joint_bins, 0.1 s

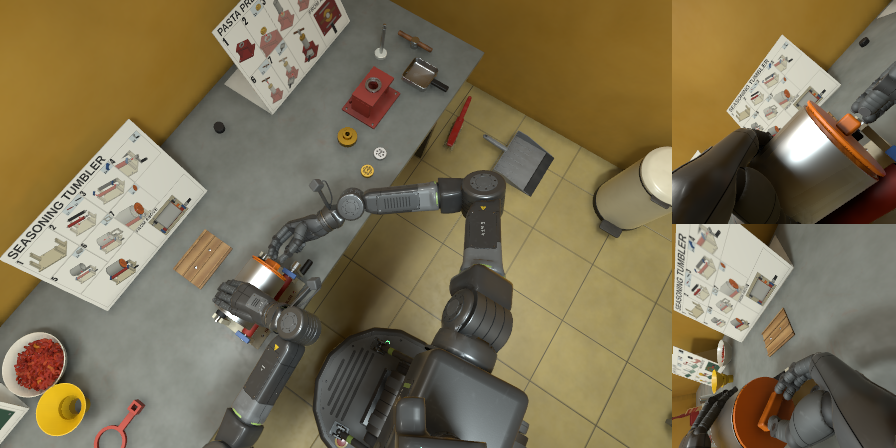R joints 21 65 -38 105 119 -28 63, 460 -204 137, 12 99 0, 72 -8 -69, 27, tips 15 26 124, 24 68 125, 7 68 126, -10 41 66, -21 39 59. L joints 65 5 -83 102 6 -101 73, 476 -69 137, 33 16 -93, -94 13 -31, 96, tips 14 11 123, 20 -106 123, 3 -103 126, -13 -104 123, -28 -105 101. Torso joints 280. Base. Camera 214 -53 1225, 14 -25 -96, -89 -46 -1

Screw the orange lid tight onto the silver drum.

109 103 157 123 135 120 76 72 128 128 128 128 128 128 128 128 128 128 128 128 128 128 128 128 128 128 128 128 128 128 228 128 128 128 128 128 128 128 128 128 128 128 128 128 128 128 128 128 128 128
